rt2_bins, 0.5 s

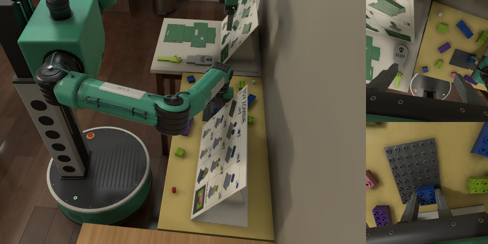R 629 -80 43, 1 -1 -100, 99 -11 2, 31. L 666 172 324, 0 0 -100, 0 -100 0, 110. Camera 485 -1036 1061, 0 66 -75, 100 0 0

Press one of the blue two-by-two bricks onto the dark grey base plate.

0 128 129 123 128 128 128 254 128 128 128 128 128 128 0
